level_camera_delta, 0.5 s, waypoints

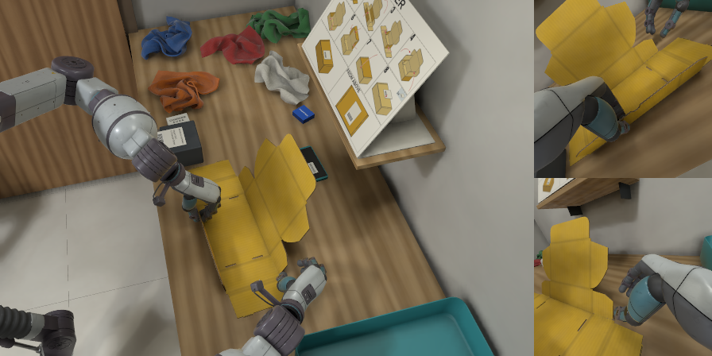R 64 1181 649, -24 71 66, 89 -12 45, 34, tips 21 31 153, 30 85 154, 6 85 154. L -185 1193 827, -12 99 -3, -97 -12 -20, 0, tips 22 -46 152, 25 -64 153, 6 -63 153. Base. Camera 1239, 0 78 63, 100 0 0

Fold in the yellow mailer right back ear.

R438512520500500500499t500500500i500500500m500500500 L499510500500500502500t504470487i503518492m500505497 B500500500
